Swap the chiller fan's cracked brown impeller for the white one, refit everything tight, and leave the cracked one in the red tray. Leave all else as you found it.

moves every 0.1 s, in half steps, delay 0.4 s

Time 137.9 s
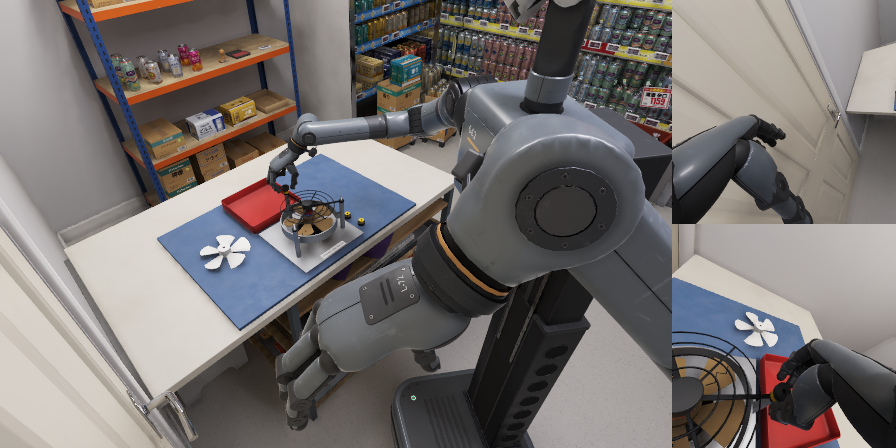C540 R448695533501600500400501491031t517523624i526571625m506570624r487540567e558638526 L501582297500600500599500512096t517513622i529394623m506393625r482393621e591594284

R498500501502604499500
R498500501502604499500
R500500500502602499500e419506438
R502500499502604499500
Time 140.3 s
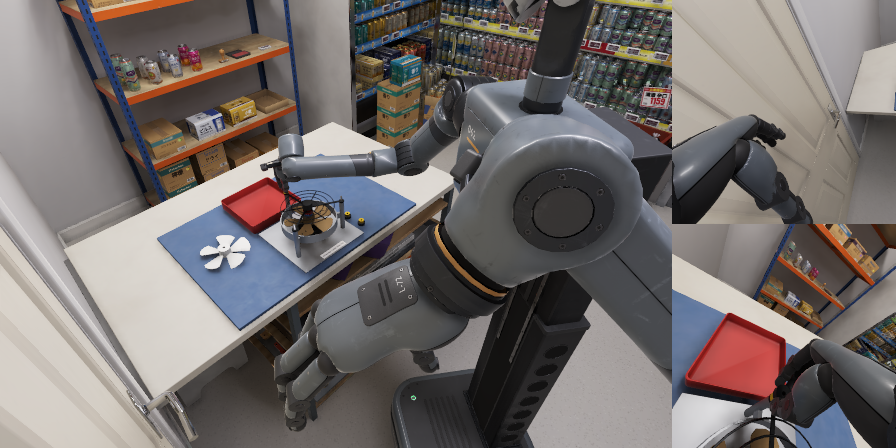C540 R448695532501600501454500589016t518528623i525559624m506561624r487540561e547655503 L501582297500600500599500512096t517513622i529394623m506393625r482393621e591594284

R503500500497400500500t501515496r500501499
R501502502497404500500
R503502503497404500500
R503500503499404498500
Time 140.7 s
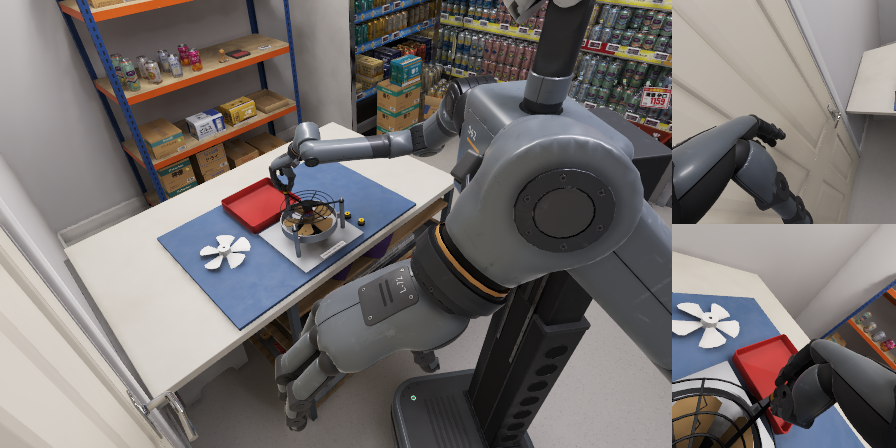C540 R448695532501600501405500531016t517528623i525559624m506562624r487541558e560649517 L501582297500600500599500512096t517513622i529394623m506393625r482393621e591594284

R501500504499402498500
R501500504498400501500
R500498503498410501500
R500498503497428500500t500515496m500493498r500501499
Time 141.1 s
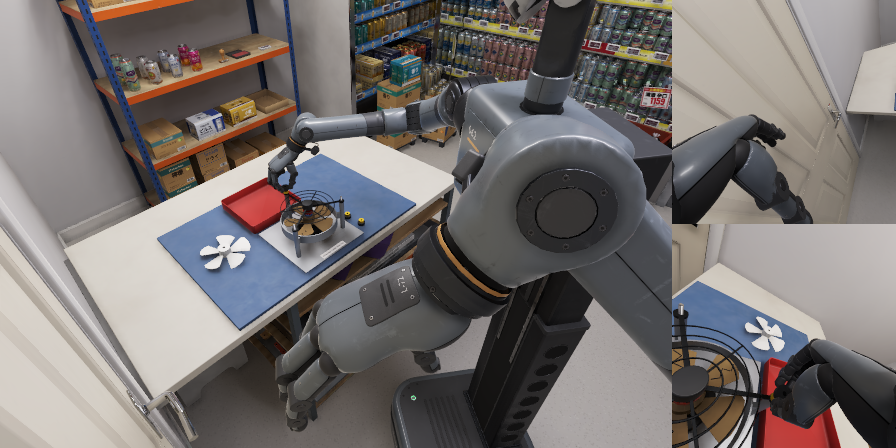C540 R448695532501600501409501460016t517528623i525559624m506562624r487542557e556636527 L502582296499600500599500512096t517513622i529394623m506393625r482393621e591594284

R498498504499456498500t500507499i500496499m500497499
R498498501499482498500t500499500i500500499m500500499r500499500
Ri500501500m500501500r500499501
R498498501500500500500t500499500i500501500m500502500
